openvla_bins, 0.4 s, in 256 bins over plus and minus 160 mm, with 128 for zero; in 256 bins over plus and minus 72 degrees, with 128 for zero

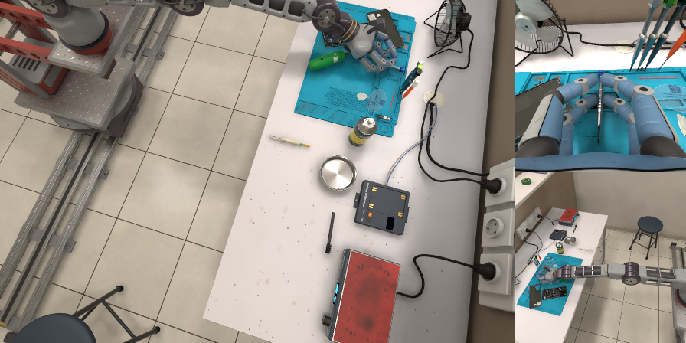R 399 -337 865, 85 38 36, -30 92 -26, 2, tips 18 -10 145, 18 8 144, -18 10 145, -18 -11 145. Base. Camera 773, -3 -29 -96

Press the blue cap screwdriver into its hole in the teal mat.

128 128 128 128 128 128 0 128 135 125 128 119 123 128 118 124 128 138 123 128 128 128
